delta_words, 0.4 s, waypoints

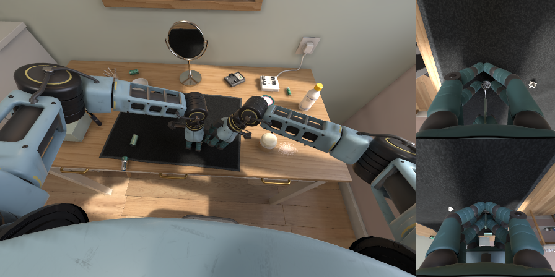R 14 563 312, -51 86 5, -10 0 -99, 0, tips 19 -7 131, 19 6 130, -19 8 131, -19 -8 131. L -54 598 319, -8 100 0, 9 0 100, 0, tips 19 2 132, 19 -9 132, -19 -15 131, -19 17 131. Base. Head 6 60. Camera 618, 0 87 49, 100 0 0

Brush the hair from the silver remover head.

R left 5 down 14 near 4 tipright 1t500502499i500497499m500495498r500505498 L down 1t500494497i500511496m500508497r500492497 B500500500
